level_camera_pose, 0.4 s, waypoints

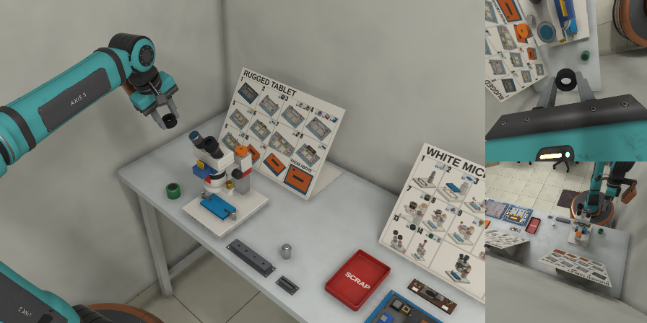R -217 620 973, 21 95 23, -70 31 -65, 36. Base. Camera 934, -2 62 78, 100 3 0
R446655493521595523430531435036 B500500500

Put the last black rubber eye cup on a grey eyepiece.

R456650482529591530436541435031
